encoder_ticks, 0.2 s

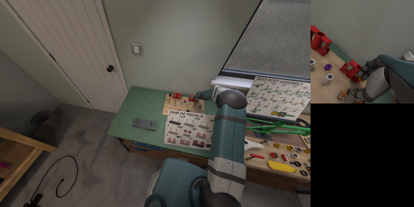R joints -8 59 79 2 -1, 750 114 101, 6 0 -100, 99 15 6, 32, tips 15 23 124, 24 71 126, 7 70 125. Torso joints 713. Base. Head 25 52. Camera 8 205 858, 56 26 -79, 42 -91 0
1955,2715,2951,2068,2040,32,15,23,124,24,71,126,7,70,125,713,0,0,2048,2332,2640

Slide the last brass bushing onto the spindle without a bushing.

1907,2722,2930,2060,2031,33,15,23,124,24,71,126,7,71,125,713,0,0,2048,2332,2640
